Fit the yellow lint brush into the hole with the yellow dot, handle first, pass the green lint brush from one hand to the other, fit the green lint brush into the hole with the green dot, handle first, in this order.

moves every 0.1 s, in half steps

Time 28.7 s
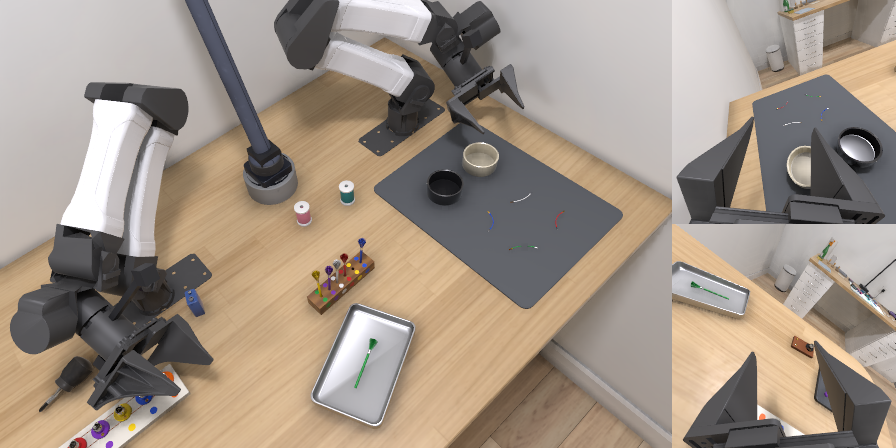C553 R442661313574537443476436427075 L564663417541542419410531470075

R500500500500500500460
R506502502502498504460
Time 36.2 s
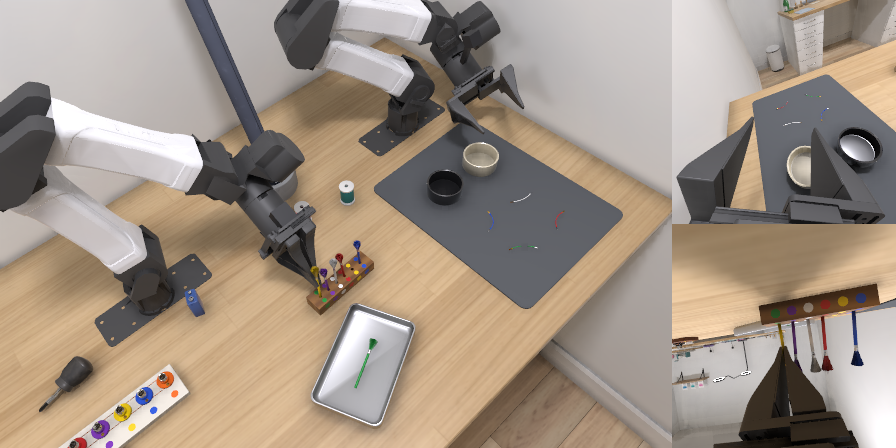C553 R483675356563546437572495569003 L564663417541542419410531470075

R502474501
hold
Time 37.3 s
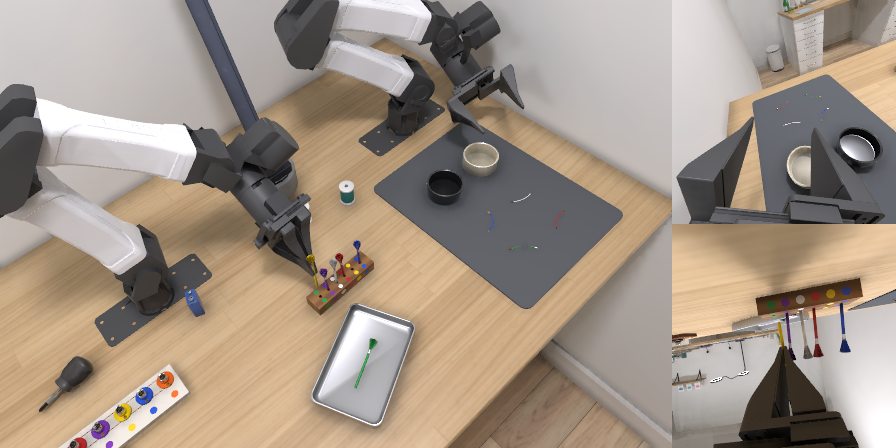C553 R481672360565547440570495571003 L564663417541542419410531470075

R537492549506472502500
R551496548506468502500
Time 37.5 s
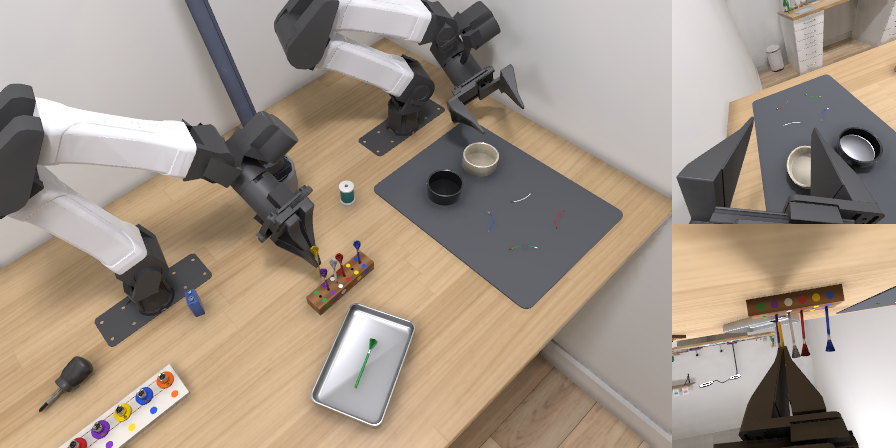C553 R484671364568548445565495576003 L564663417541542419410531470075

R558500543506468502500
R552506525503476503500
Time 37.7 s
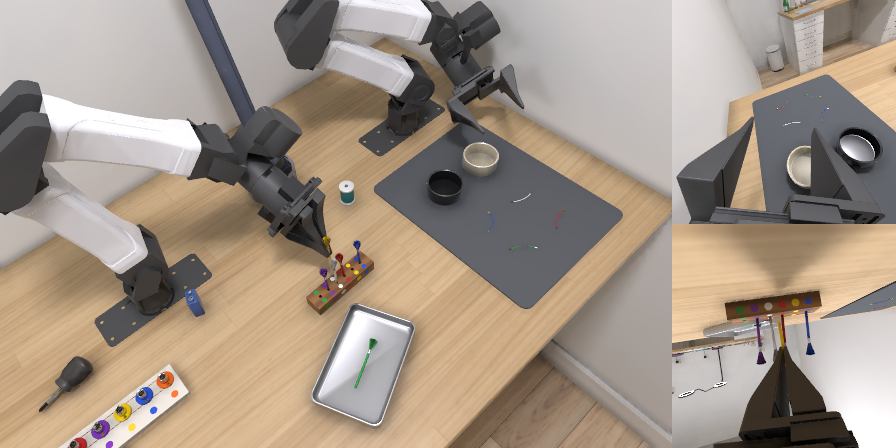C553 R487671367572549451558494581003 L564663417541542419410531470075

R545508506502484501500
R532510496
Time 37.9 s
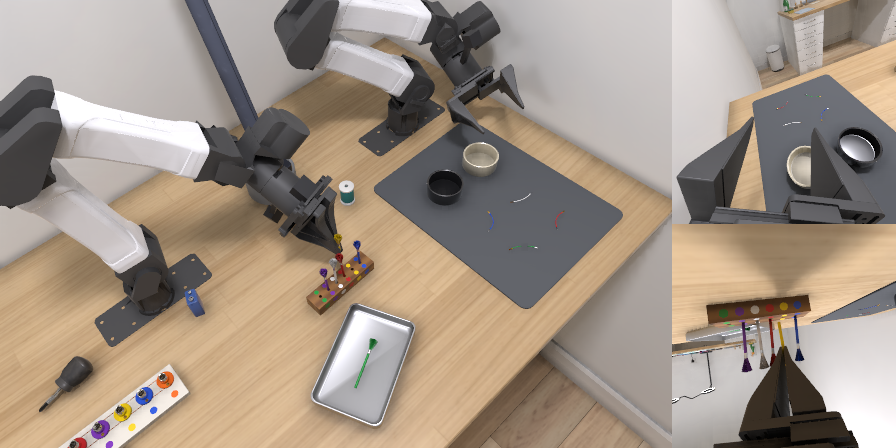C553 R491672369575550457553494585003 L564663417541542419410531470075

R525508492
R516508493
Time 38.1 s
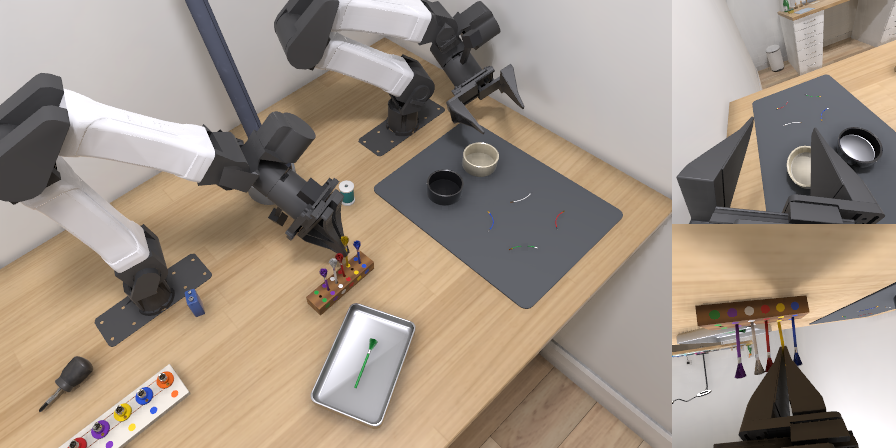C553 R494673368576550459551494586003 L564663417541542419410531470075

R510508495
hold
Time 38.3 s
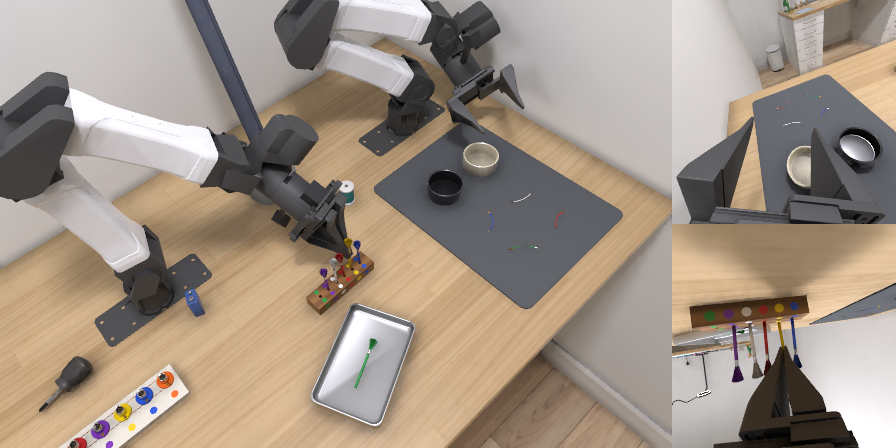C553 R496673367576550459551493586003 L564663417541542419410531470075

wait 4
R500504500
R499504502497500500500
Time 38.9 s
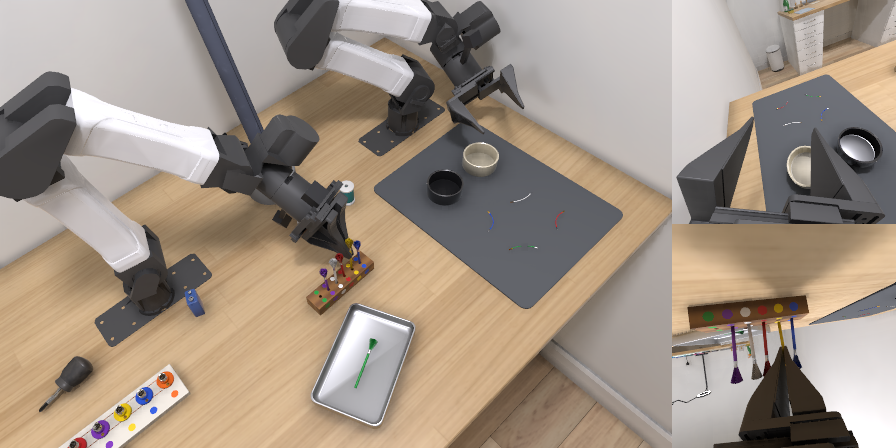C553 R496673368576550459551493586003 L564663417541542419410531470075

R498506499496500499500
R500506497495500496500
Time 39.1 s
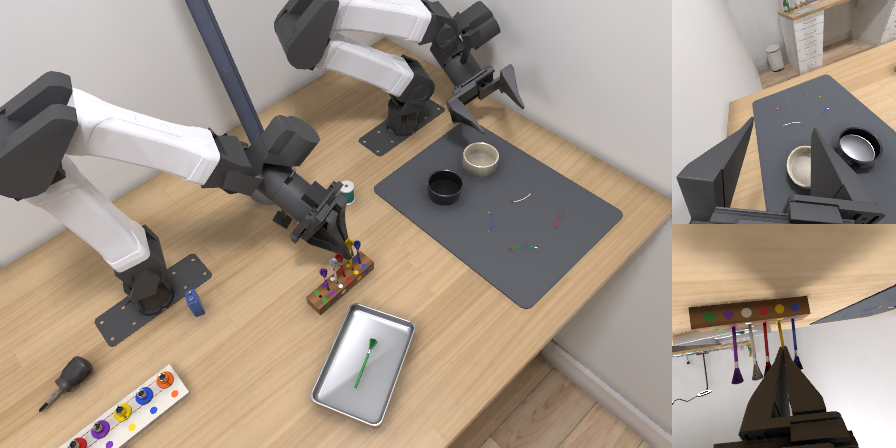C553 R496674368576550458551494586003 L564663417541542419410531470075

R500508500
R500508500
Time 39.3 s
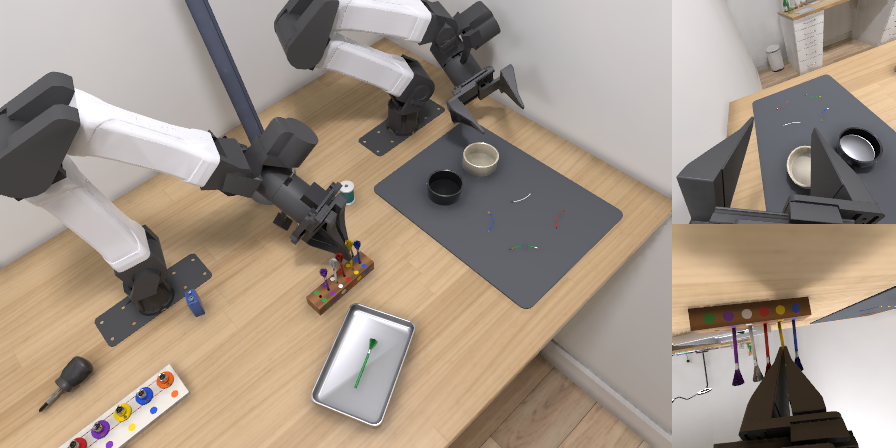C553 R496674368577548458551494586003 L564663417541542419410531470075

R500508500
R497508500
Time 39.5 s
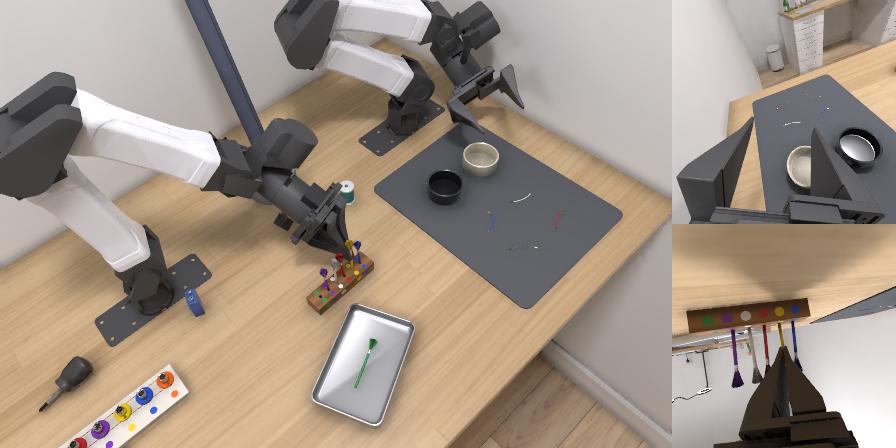C553 R496674368577548458551493586003 L564663417541542419410531470075

R497508500
hold
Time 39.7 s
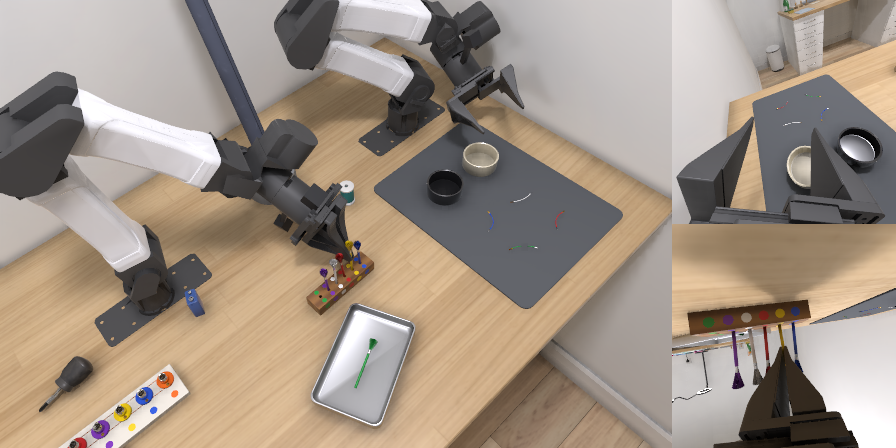C553 R496675368577548458550494586003 L564663417541542419410531470075

hold
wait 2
R498506499
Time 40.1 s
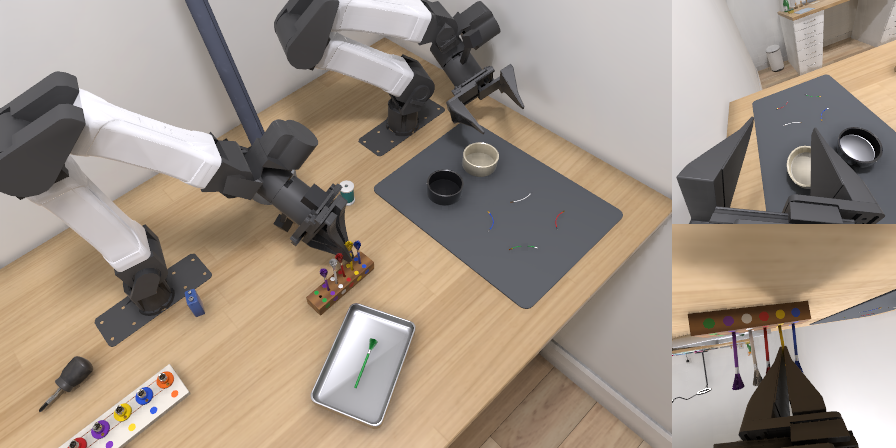C553 R496675368577548458550494586003 L564663417541542419410531470075

R498510499
R499514502
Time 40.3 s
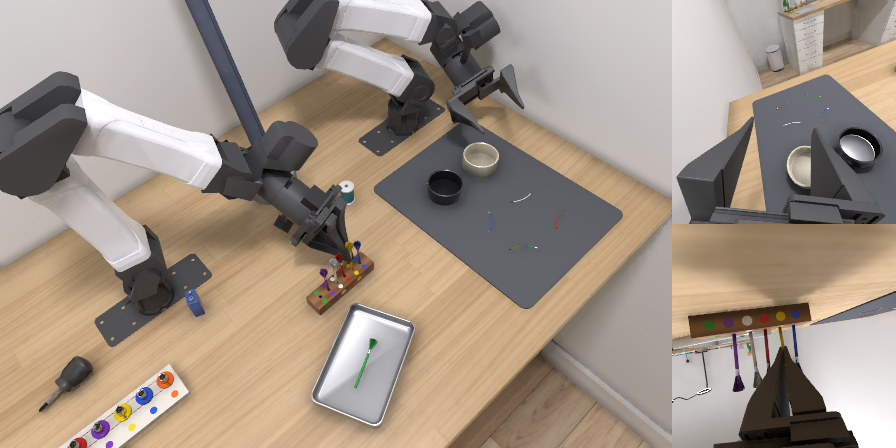C553 R496676368577548458551494586003 L564663417541542419410531470075

R499518502
R500518500
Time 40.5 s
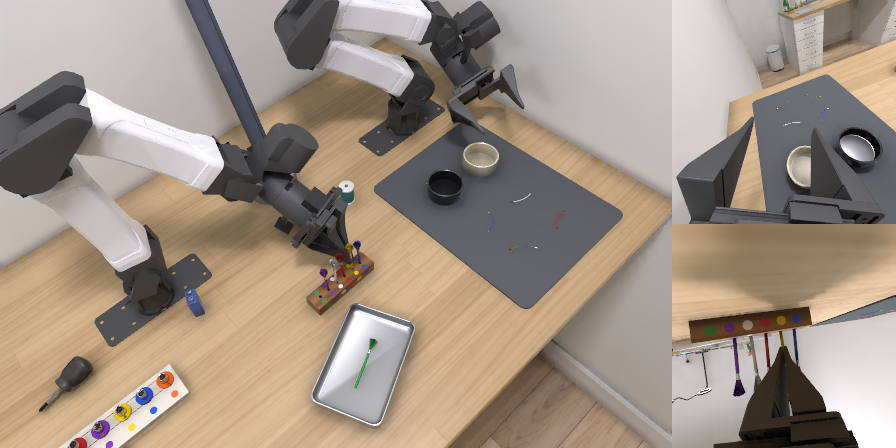C553 R496677368577548458550494586003 L564663417541542419410531470075

R500514500
R500508500
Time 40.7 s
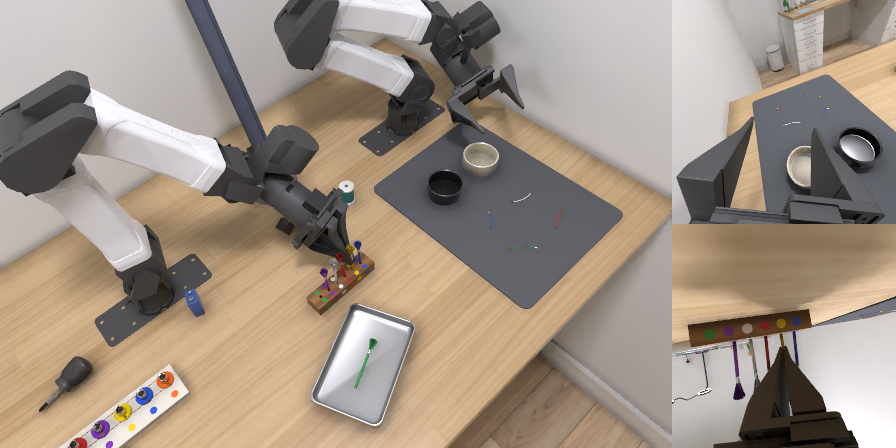C553 R496678368577547458551493586003 L564663417541542419410531470075

hold
hold
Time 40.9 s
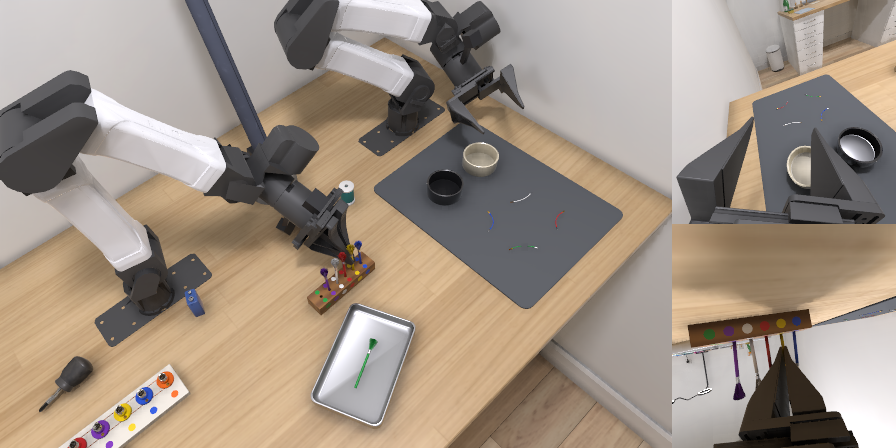C553 R496678368578547458551493586003 L564663417541542419410531470075

R496510499
hold
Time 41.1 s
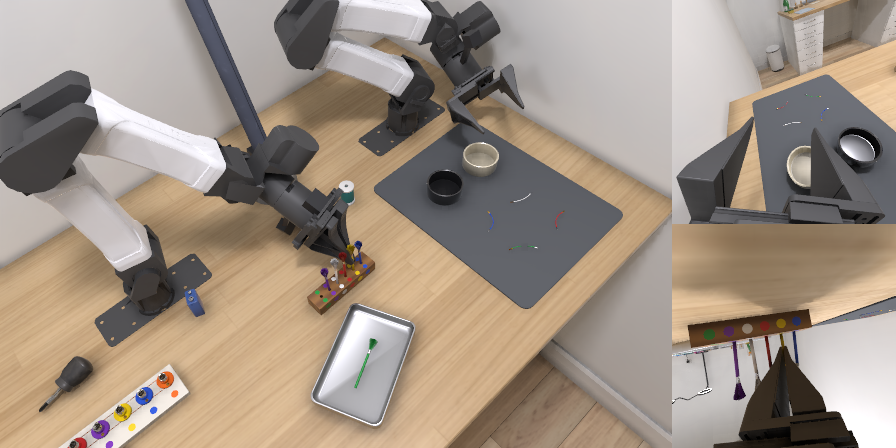C553 R496678368578547458551493586003 L564663417541542419410531470075

hold
hold
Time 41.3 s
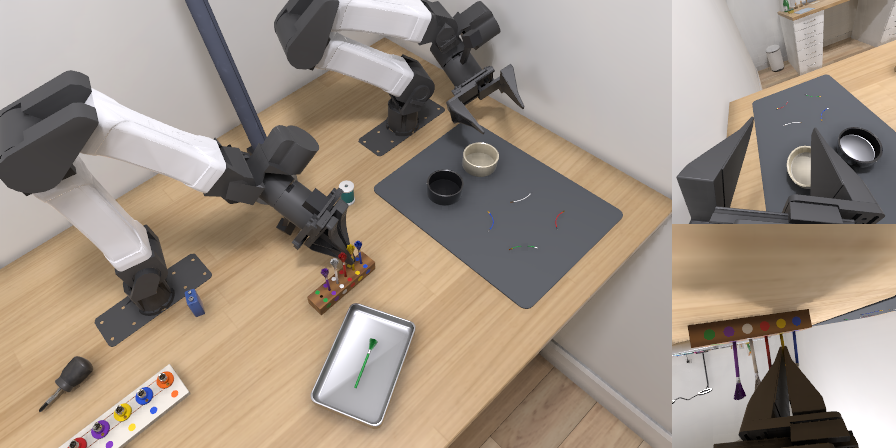C553 R496678368578547458551493586003 L564663417541542419410531470075

hold
hold
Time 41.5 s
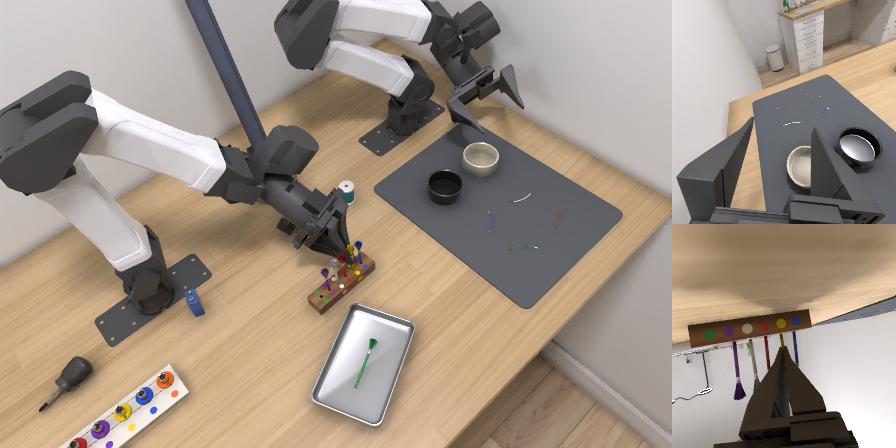C553 R496678368578547458551493586003 L564663417541542419410531470075

hold
R496510499499498504511 L500496494504506495460
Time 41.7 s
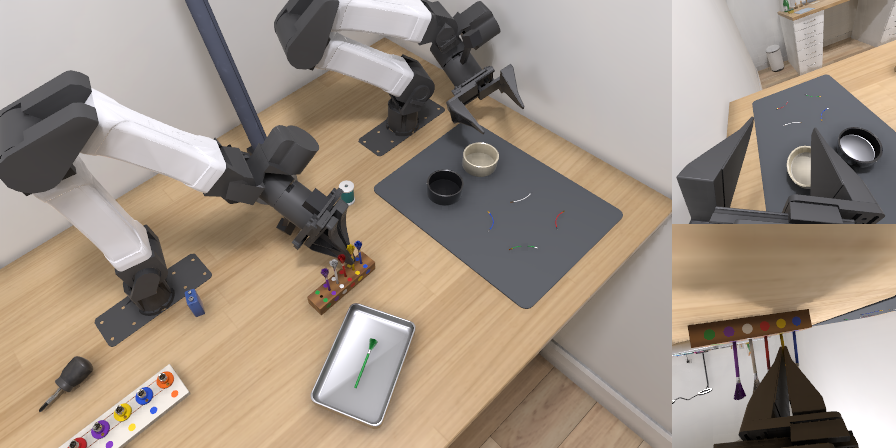C553 R496678368578547458551493586005 L564663417541542419410531471075

L500490487509512489460
L498482477515524482460
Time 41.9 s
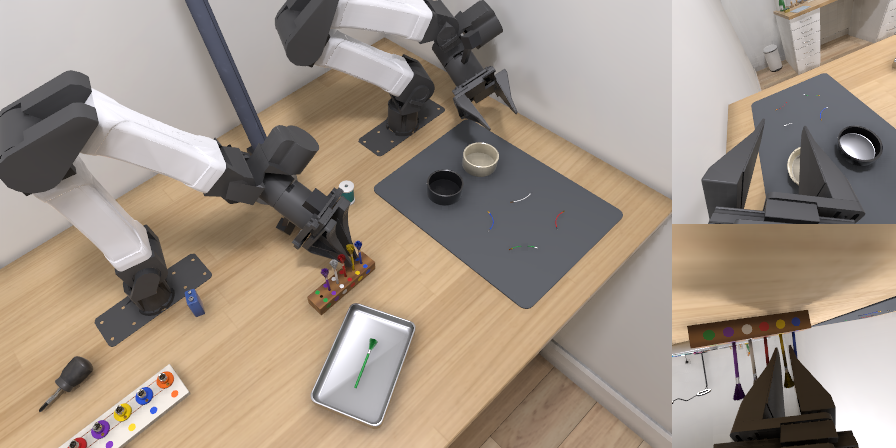C553 R496678368578547459550493586014 L564662416538543418409534476038

R494508500 L497474466523534472478
R490506499 L499470455527544465500
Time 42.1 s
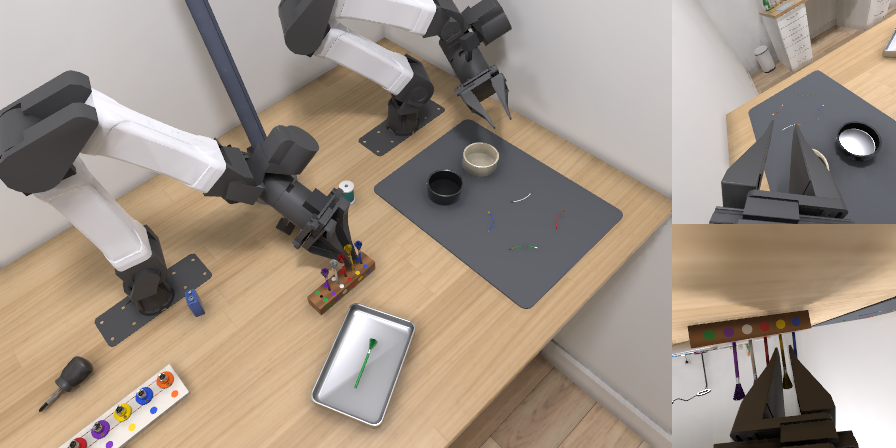C553 R496678368578547459550493586014 L563661414534545417410540485026

R486504501499500502500 L500468448529550459500
R482494506 L501472443530552458500
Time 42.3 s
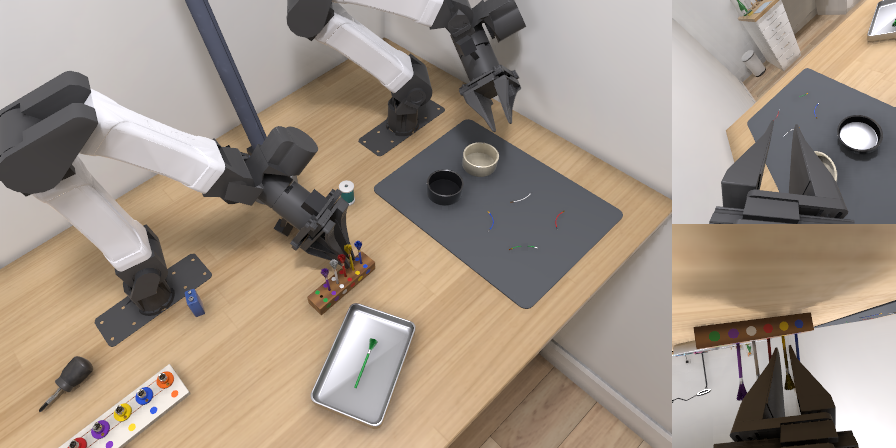C553 R495678368577548458550494586014 L563657409524549417415552506026

R478482510 L501474440529554454500
R477464512 L502478436527554452500
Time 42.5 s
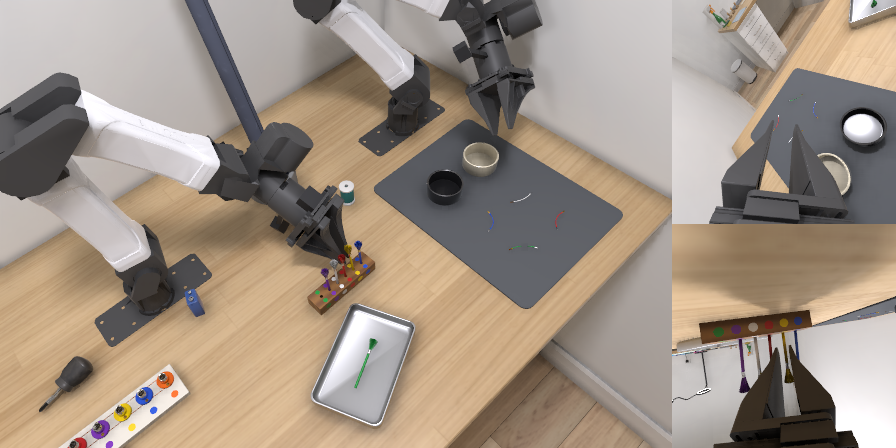C553 R493677369577548459550494586014 L562655404517554417425561525026

R477448512 L501484433524556453500
R484430510 L501488430520556451500
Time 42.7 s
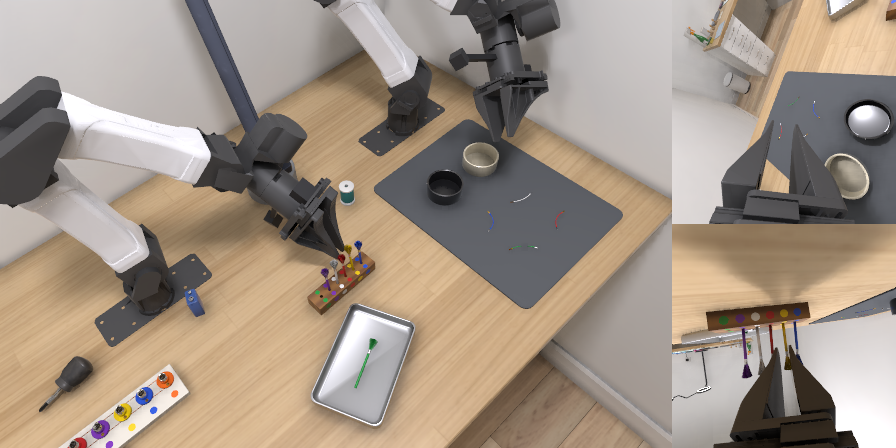C553 R491672370577548459550494586014 L561654398510558419439567541026

R491420508 L499490426517556452500
R495428503 L496494424516556450500
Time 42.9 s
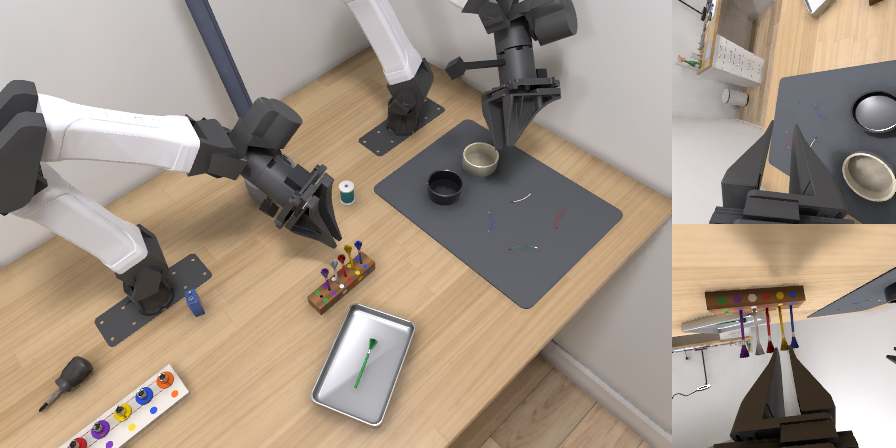C553 R491666371577548459550494586014 L560653393504562421456572554026

R494446500 L493496418513558451500
R496470499 L488498414511558449500
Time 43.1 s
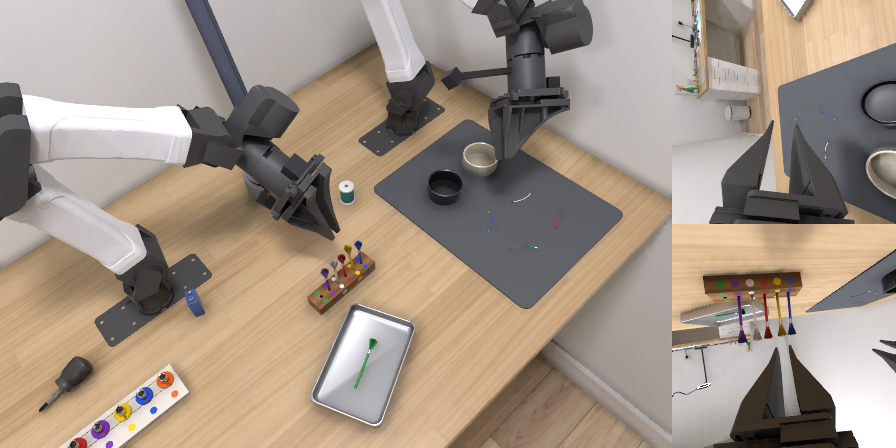C553 R490662371577548459550494587014 L559654387498565424476573564026

L484498408508558450500
L478500405506558450500
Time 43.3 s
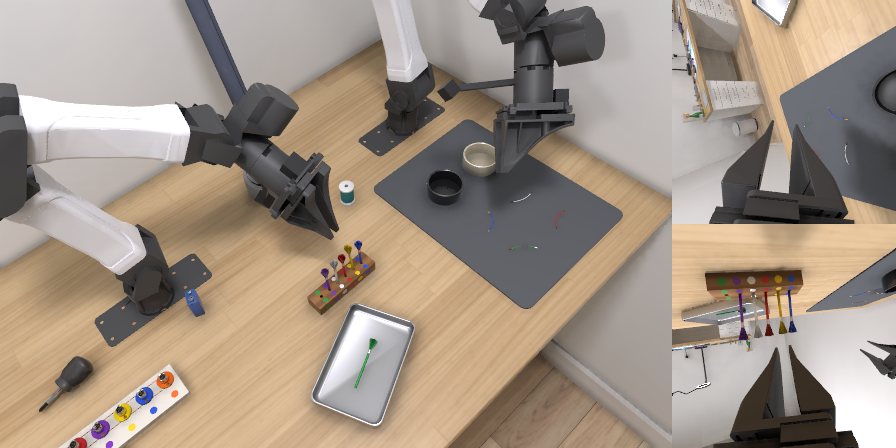C553 R490662371577548459550495587014 L557654382495568427492573568026

L475500403503560450500
L469506400502560452500
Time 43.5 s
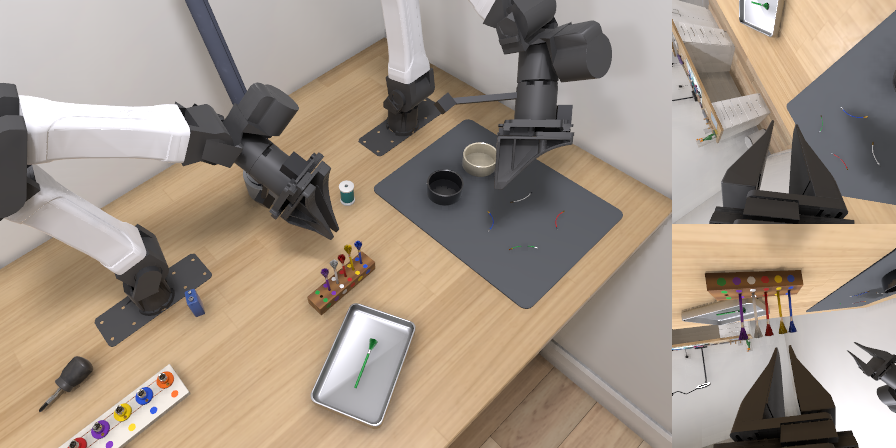C553 R490662371577548459550495587014 L554654373490571431520570569026

L462508400499560452500
L452514399497560453500
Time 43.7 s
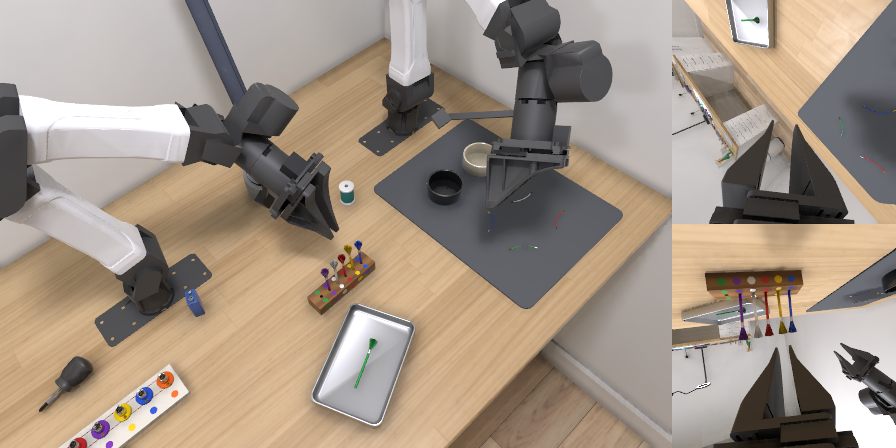C553 R490662371577548459550495587014 L550656366486574434542565564026

L448514401496560455500
L440516397493560455500
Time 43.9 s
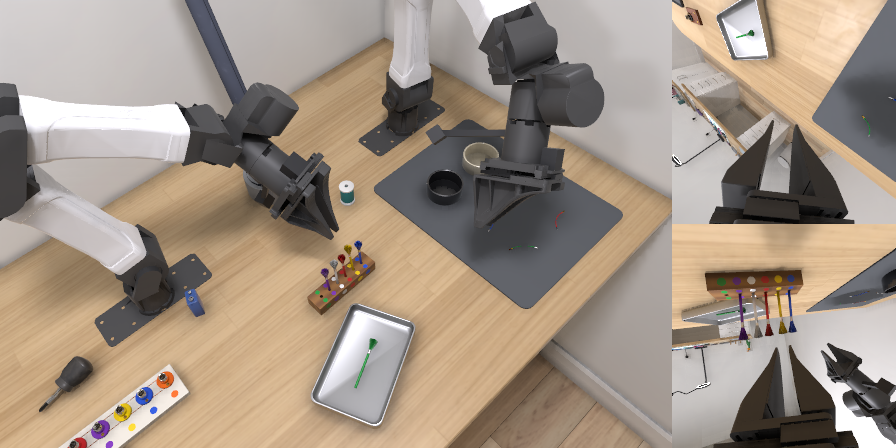C553 R490662371577548459550495587014 L545658358484576438561558555026

L432518398491560455500
L420522399491560455500
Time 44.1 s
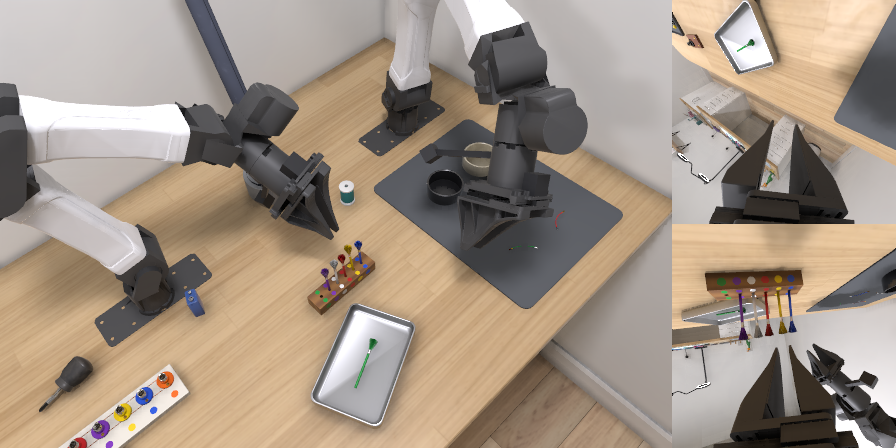C553 R490662371577548459550495587014 L541659352482577439573552545026

L412524402492562457500
L404526406491562458500
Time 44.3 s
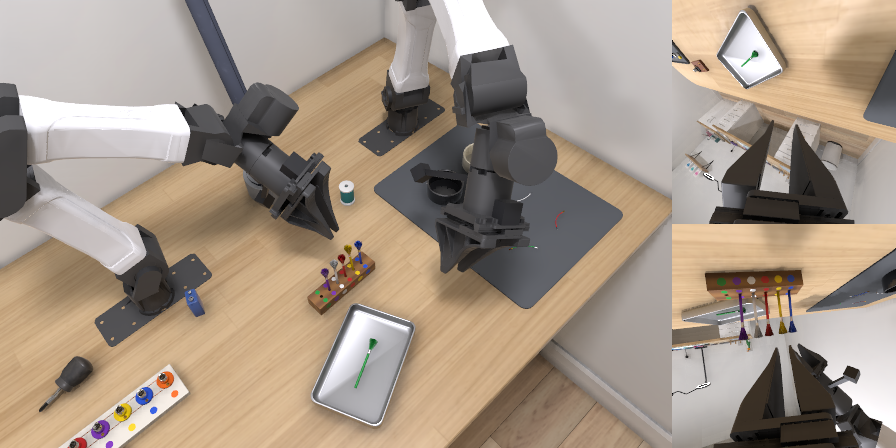C553 R490662371577548459550495587014 L531662343481579442589539525026

L399528409489562460500
L388530419488562461500
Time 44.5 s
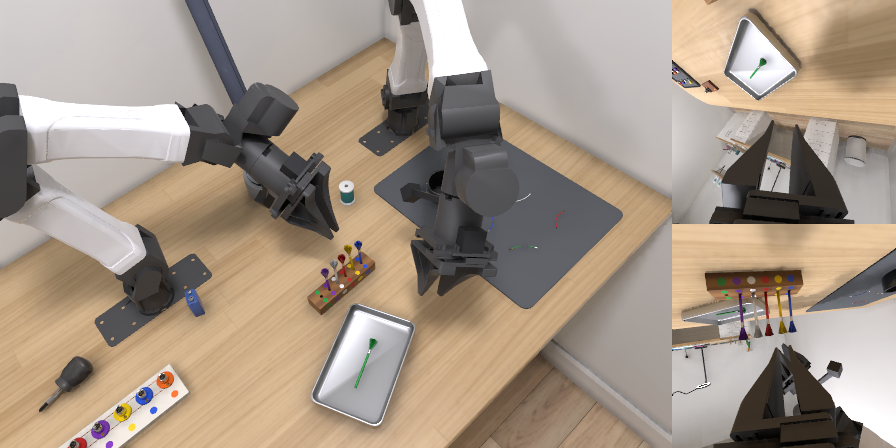C553 R490662371577548459550495587014 L523665337479581445596529507026

L381532424485560462500
L379536429484560463500
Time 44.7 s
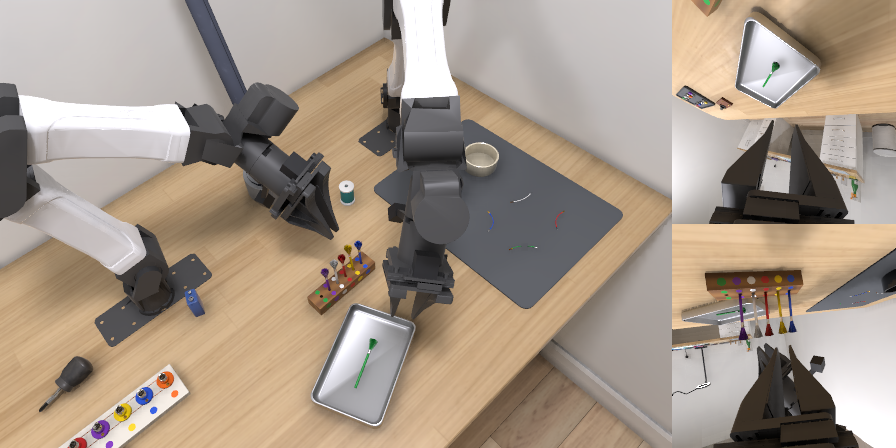C553 R490662371577548459550495587014 L513668332479582446598518488026

L381538436486556467500
L399542446489546473500
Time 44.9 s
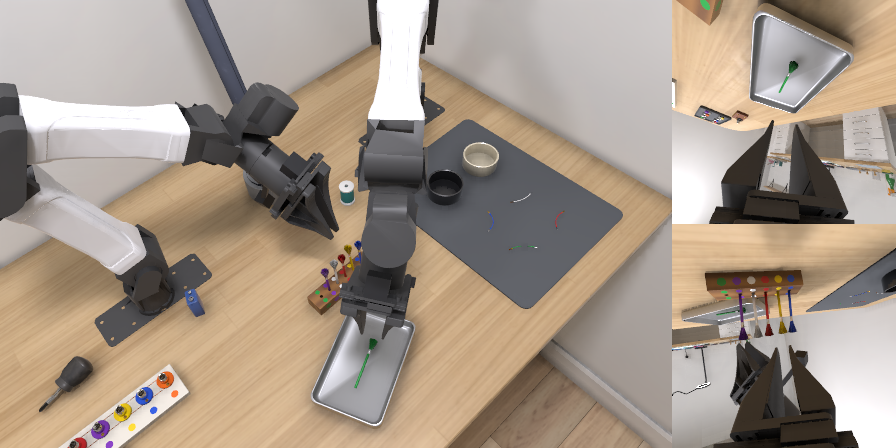C553 R490662371577548459550495587014 L503671327478582448596508472026

L421544457490534481500
L448540469492520488500
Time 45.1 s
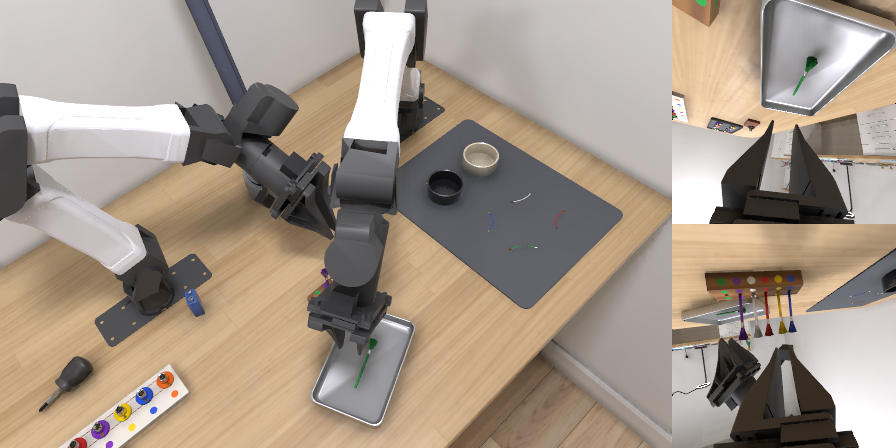C553 R490662371577548459550495587014 L498674324478582448593503464026

L470532480
L486520486
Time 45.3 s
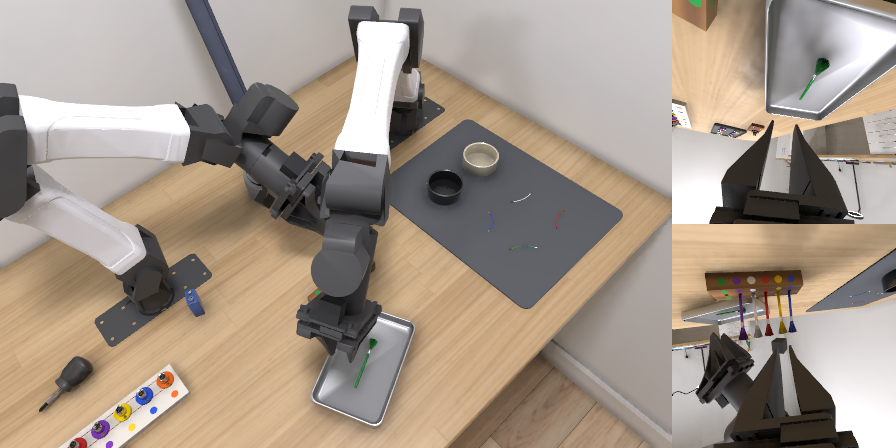C553 R490662371577548459550495587014 L495677323477582448592500461026

L493508489498502499500
hold
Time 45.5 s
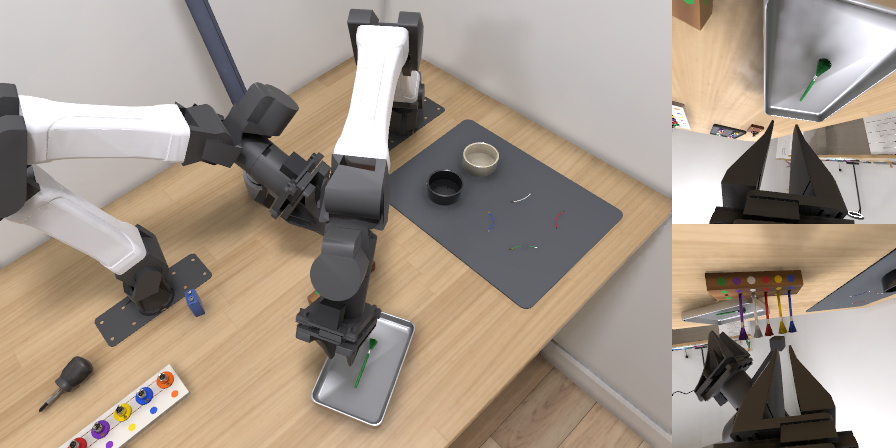C553 R490662371577548459550495587014 L494678322477582448592500460026

hold
L501502498
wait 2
L505510497503500500500
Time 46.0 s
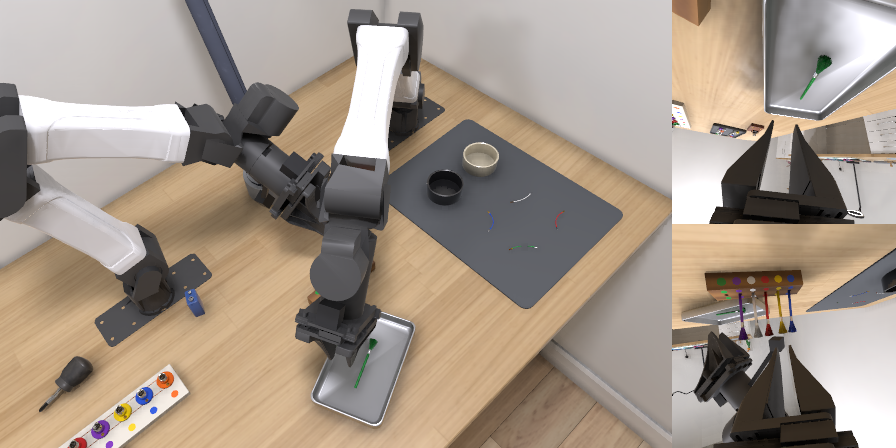C553 R490662371577548459550494587014 L494678322477582447592500460026

L515518494504498501500
L521530491507498501500
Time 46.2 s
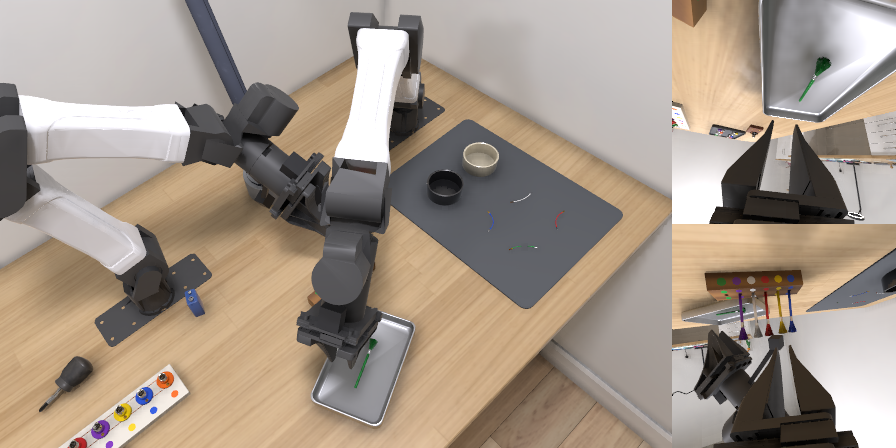C553 R490662371577548459550494587014 L495679321477582448592501461026

L527538489510498501500
L527546486510500501500
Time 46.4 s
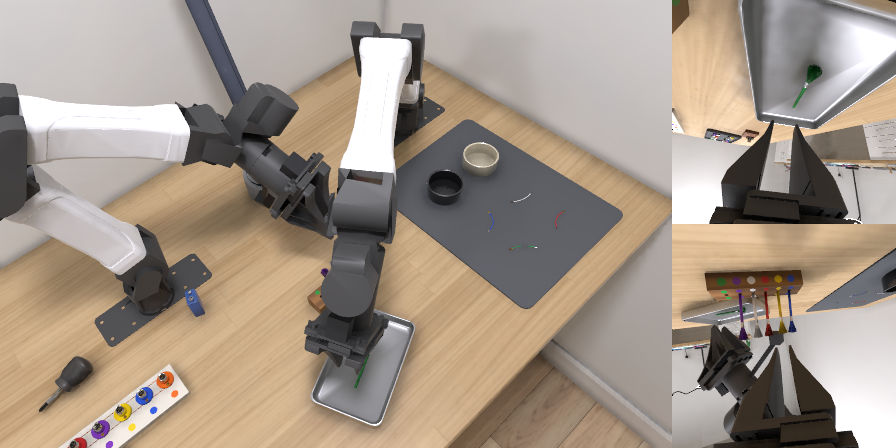C553 R490662371577548459550494587014 L497682321477584450592502461026

L525548489510500501500
L516544493
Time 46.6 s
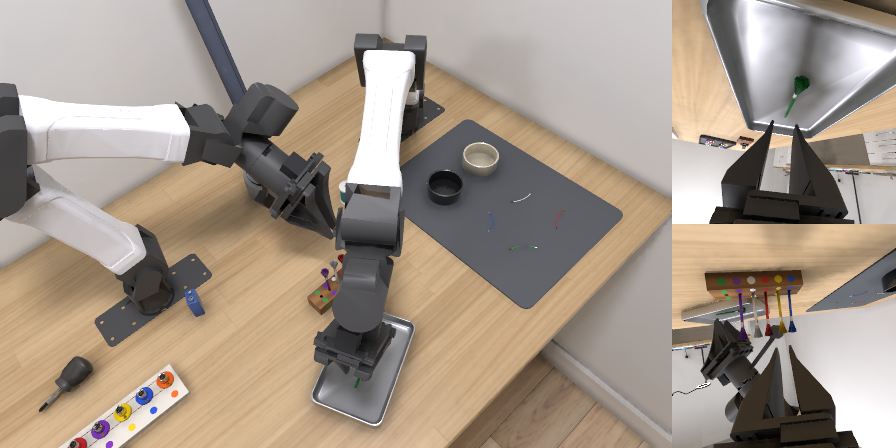C553 R490662371577548459550494587014 L499686320477585452592503461026

L508536496
L501524496
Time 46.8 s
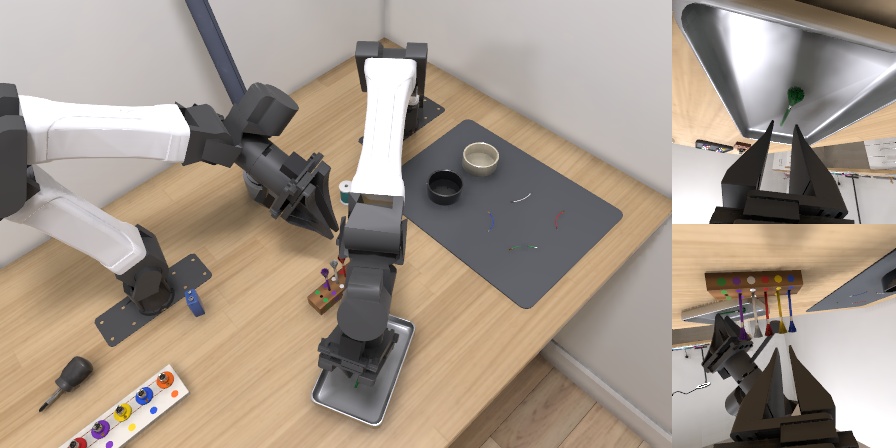C553 R490662371577548459550494587014 L500689319478586454592503462026

L500516497
L504512498
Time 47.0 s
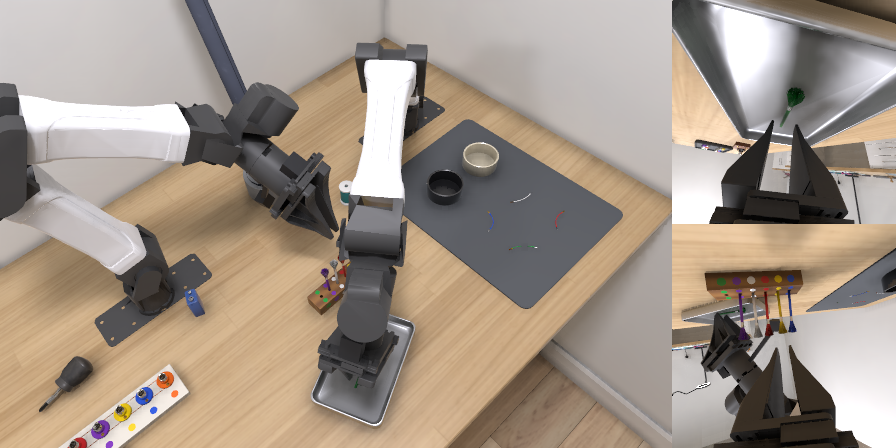C553 R490661371577548459550494587014 L500690319477585453592503462026

L502512501
R500492500 L500512503503500500500
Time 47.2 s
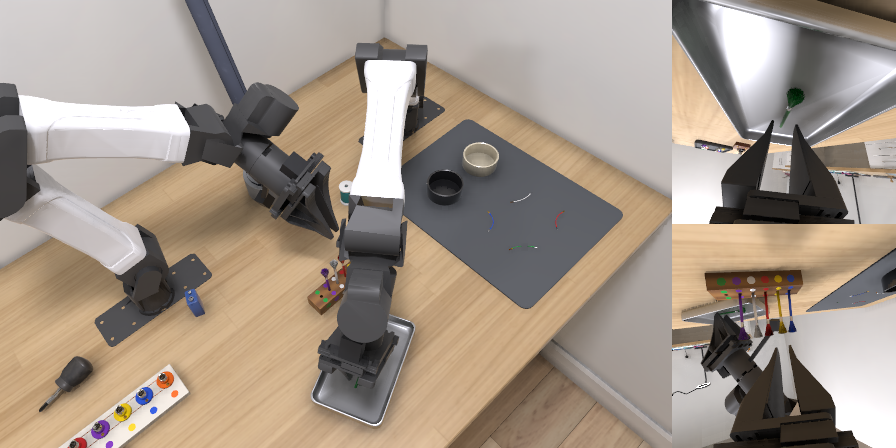C553 R490661371577548459550494587014 L500690319477585453592503462026

hold
R502492501
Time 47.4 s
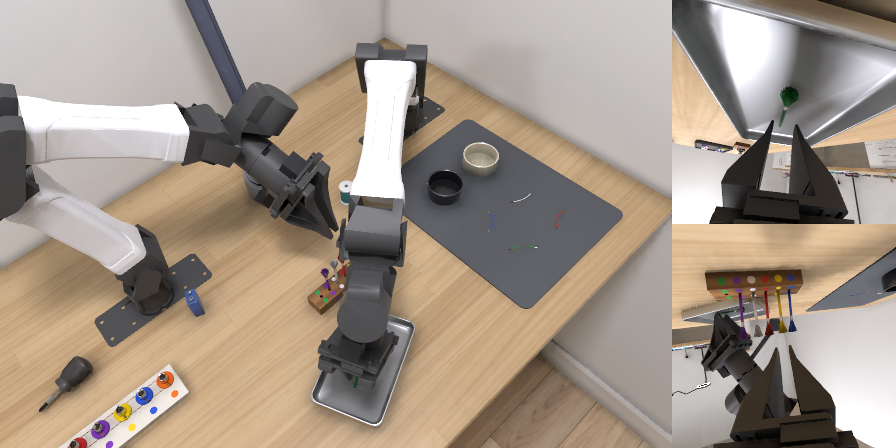C553 R490661371577548459550494587014 L500690319478585453592503462026

hold
L502512501
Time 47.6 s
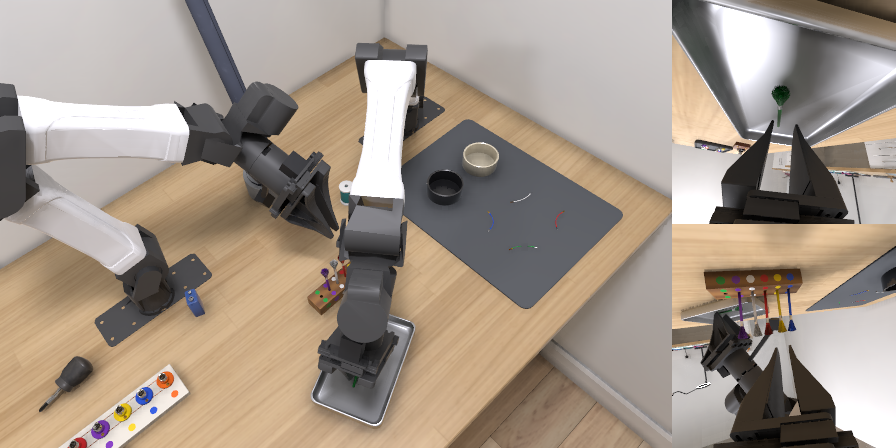C553 R490661371577548459550494587014 L500690319478585453592503462026

hold
hold
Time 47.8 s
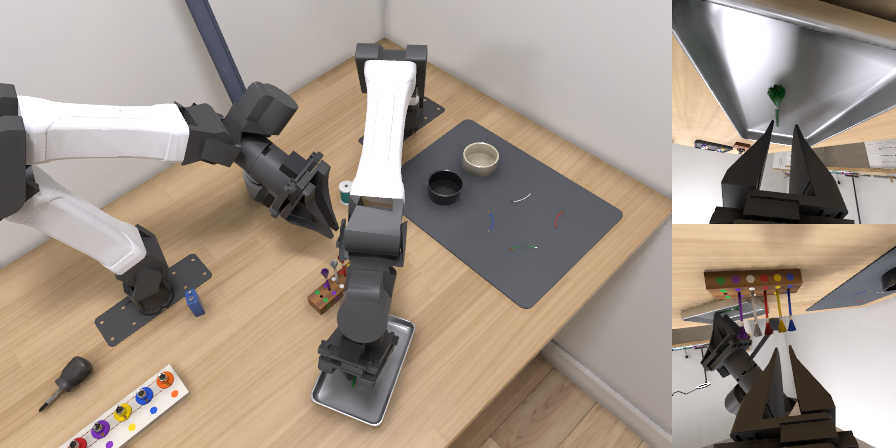C553 R490661371577548459550494587014 L500690319478585453592503462026

hold
hold
L502506501
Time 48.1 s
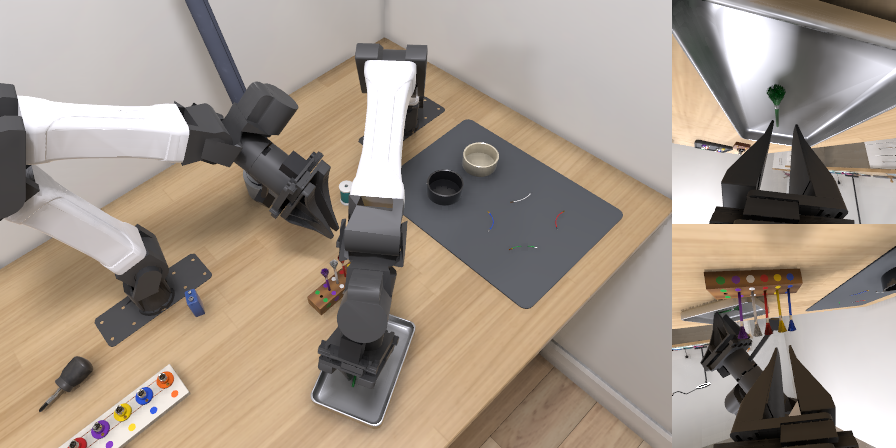C553 R490661371577548459550494587014 L500690319478585453592503462026

L499500502502498501500
L492500504503494500500
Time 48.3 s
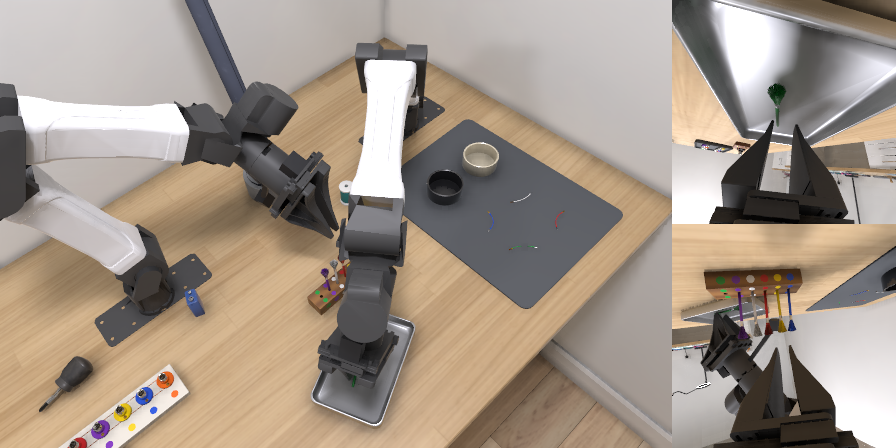C553 R490661371577548459550494587014 L499689319477585453592503462026

L489500507503488500500
L486504507501484498500
